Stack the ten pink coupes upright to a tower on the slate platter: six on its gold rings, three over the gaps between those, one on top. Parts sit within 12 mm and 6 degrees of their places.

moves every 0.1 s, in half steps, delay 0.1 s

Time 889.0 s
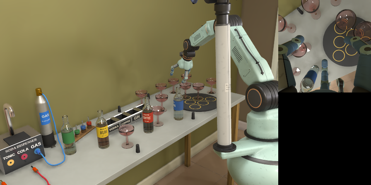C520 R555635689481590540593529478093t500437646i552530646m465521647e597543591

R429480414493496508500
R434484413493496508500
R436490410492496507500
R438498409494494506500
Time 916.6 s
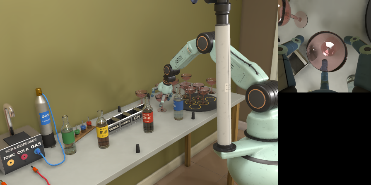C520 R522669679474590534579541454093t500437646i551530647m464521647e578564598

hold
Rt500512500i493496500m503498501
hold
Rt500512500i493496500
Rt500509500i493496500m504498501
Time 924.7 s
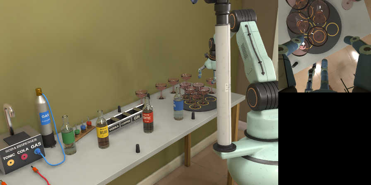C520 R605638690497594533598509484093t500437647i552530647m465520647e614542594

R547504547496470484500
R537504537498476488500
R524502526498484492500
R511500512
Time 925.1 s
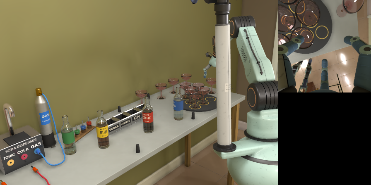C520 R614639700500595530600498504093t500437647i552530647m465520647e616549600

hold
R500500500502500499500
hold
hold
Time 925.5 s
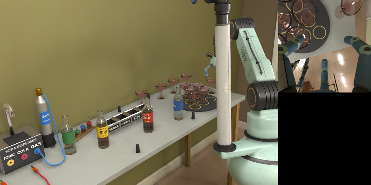C520 R615639701501595530600497505093t500437647i552530647m465520647e617550601

B501500501
B507498507
B518494519
B531489533
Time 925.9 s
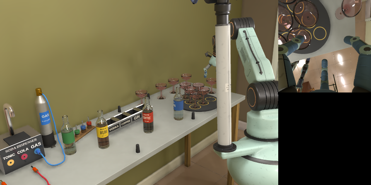C520 R612638702501595531600497507093t500437647i552530647m465520647e616550601

B543486544
B552484552
B557483558
B560483563
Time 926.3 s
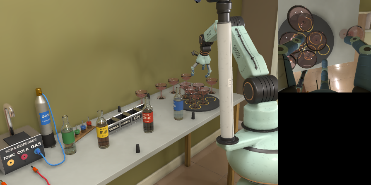C520 R587639722496595530597497523093t500437647i552530647m465520647e607550624

B559483562
B553484555
B547485549
B537488539
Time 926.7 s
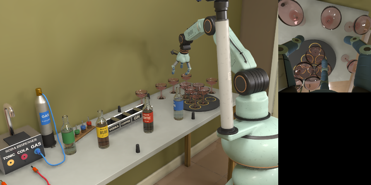C520 R557639739491595529592497539093t500437647i552530647m465520647e593550645

B526492528
B513496514
hold
hold
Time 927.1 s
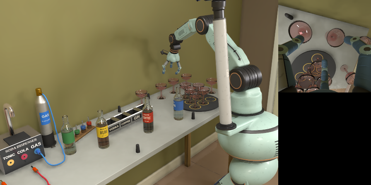C520 R546639743489595528590497544093t500437647i552530647m465520647e588550652

hold
hold
hold
hold
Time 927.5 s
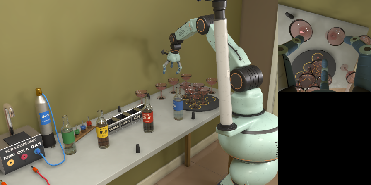C520 R547639743489595528590497544093t500437647i552530647m465520647e588550651

hold
R506504506501496497500
R512512514502490495500
R521522525502480492500
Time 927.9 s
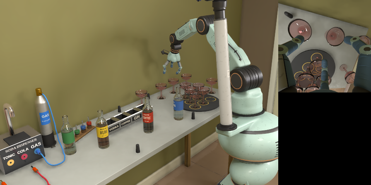C520 R548640744490595528588495547093t500437647i552530647m465520647e588551652

R527528536504472491500
R530530541503470489500
R526530538503472489500
R518526529504478491500
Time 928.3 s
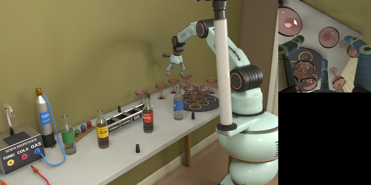C520 R554646752491596528576488564093t500437647i552530647m465520647e589558658

R509516520503484494500
R503506510
hold
hold
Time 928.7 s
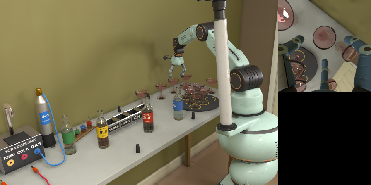C520 R556648755492595529571485569093t500437647i552530647m465520647e590561660

hold
R502512503
R502528508
R502552515
R497568520501502502500
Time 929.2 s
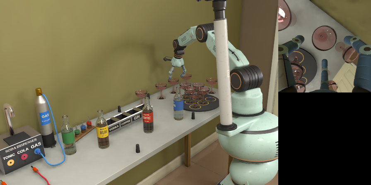C520 R556654756492595529571485569093t500437647i552530647m465520647e589565663

R497566520
R498554517
R497538511
R498522508
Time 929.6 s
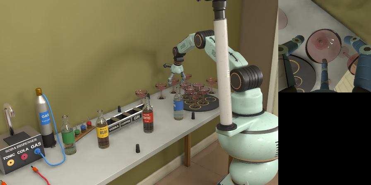C520 R555666760492595529571485568093t500437647i552530647m465520647e588573666

R499510503
hold
R500500500
hold
Rt500512500i493495500m505497500
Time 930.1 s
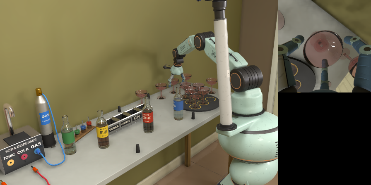C520 R555668761492595529571485568093t500437647i552530647m465520647e588575667

Rm504498501
Rt500512500i493496500
Rt500507500i493496500m504498501
Ri493496500m505497500
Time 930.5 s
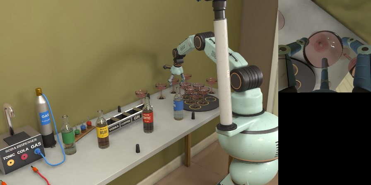C520 R555668761492595529571485568077t500450647i545526647m468519648e588575667

Ri493496500m505497500
Ri494496500m505497500
Rt500502499i493496499m505497499
Rt500503499i493496499m505497499
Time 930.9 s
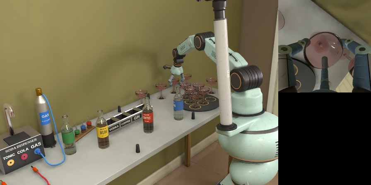C520 R555668761492595529571485568065t500452647i538523647m474515648e588575667

Rt500504499i493495499m506497499
Rt500505500i494494499
Rt500506500i495493499m505497499
Ri495492499m506496499
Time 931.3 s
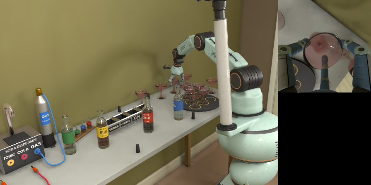C520 R555668761492595529571485568062t500453646i537522647m477513648e588575667

R500498500
R500488500
R502474499500498500500
R507450496500494500500
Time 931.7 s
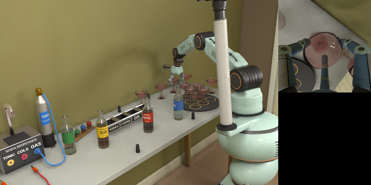C520 R555666761492595529571485569061t500453647i538521647m478513648e588575667

R510430494500488500500
R515426494500486500500
R517436493500490500500
R510464494499494498500
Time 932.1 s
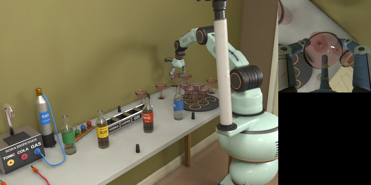C520 R558651759489595529565485574061t500453647i538521647m478513648e591564663

R503490498
R500500500
hold
R502496499
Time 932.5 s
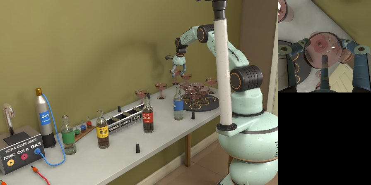C520 R558649759490595528564485575061t500453647i538521647m478513648e592564663

R509482495498498501500
R519464489498494501500
R538442479501492502500
R556430469501490502500
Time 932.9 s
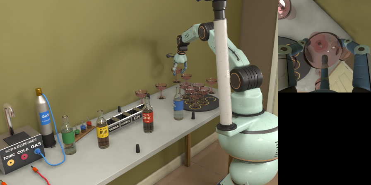C520 R561644757488595528562485577061t500453647i538521647m478513648e593561662

R572436460500490500500
R585450455499492498500
R591466454
R593480453498496501500
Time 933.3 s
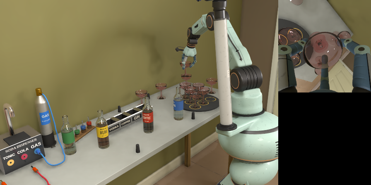C520 R578632748486595528557485581061t500453647i538521647m478513648e601545652

R594494450
R594502448500498500500
R595508445
R592514444499498498500
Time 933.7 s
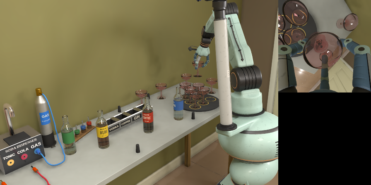C520 R600631736485595528555485582061t500453647i538521647m478513648e612533641

R586526441497496499500
R573540439497496499500
R556562437499490498500
R536574441500484500500
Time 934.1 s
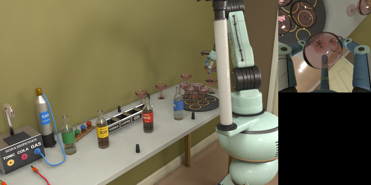C520 R616640723484595526551485584061t500453647i538521647m478513648e617530637

R516578450500482500500
R503572460499482498500
R495554475499484498500
R493530488500490500500
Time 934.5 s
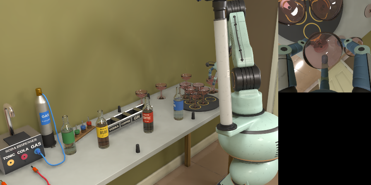C520 R618655714481595524540485590061t500453647i538521647m478513648e619532641

R495514496
R499504498498498501500
hold
R500498500500500500500
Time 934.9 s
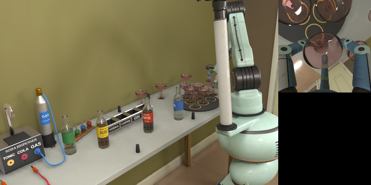C520 R617657713480595523538486591061t500453647i538521647m478513648e619533642

hold
hold
R494504497
R488510495
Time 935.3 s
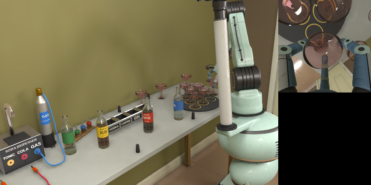C520 R617657713480595523538486591061t500453647i538521647m478513648e619533642

R482520492
R479528491
R483530491
R491526496
